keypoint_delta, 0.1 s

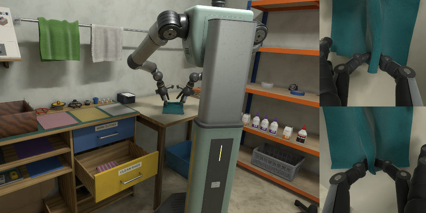R 198 462 1647, -34 93 12, -5 -14 99, 1, tips 0 -11 144, 23 88 140, 0 7 145, -23 88 141. L 80 462 1630, 34 93 16, 7 14 -99, 1, tips 0 11 144, 23 -77 145, 0 -8 145, -23 -87 141. Base. Camera 1286, 2 29 96, 100 -6 0

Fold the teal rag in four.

R500492499499499504499500495t500504498i500500500m500494497r500501500 L500492498499499507500500498t500497498i500500500m500508497r500499499 B500500500
